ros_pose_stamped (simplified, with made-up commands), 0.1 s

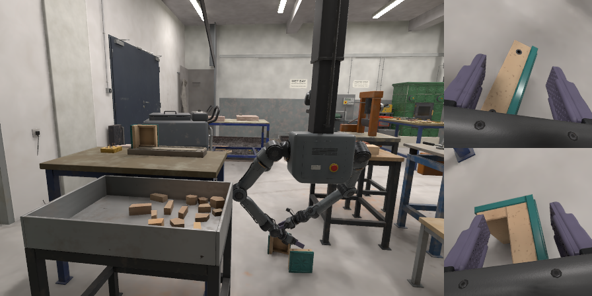R 372 115 202, 30 75 -59, 92 -38 -2, 72. L 147 25 206, 15 -84 -52, -96 -26 14, 72. Base. Camera -1402 505 1141, 98 3 -18, 3 -100 1
right_pose: {position: {x: 0.3724, y: 0.1151, z: 0.2022}, orientation: {x: -0.744, y: -0.490, z: -0.372, w: 0.260}}
right_gripper: {position: 0.0722}
left_pose: {position: {x: 0.1474, y: 0.0247, z: 0.2064}, orientation: {x: 0.712, y: -0.501, z: 0.349, w: 0.347}}
left_gripper: {position: 0.0722}
base: {forward: 0.0000, left: 0.0000, turn_left: 0.000}

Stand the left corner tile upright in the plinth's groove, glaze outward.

right_pose: {position: {x: 0.3757, y: 0.1217, z: 0.2013}, orientation: {x: -0.735, y: -0.509, z: -0.367, w: 0.256}}
left_pose: {position: {x: 0.1471, y: 0.0115, z: 0.2039}, orientation: {x: 0.676, y: -0.568, z: 0.333, w: 0.332}}
base: {forward: 0.0000, left: 0.0002, turn_left: 0.000}
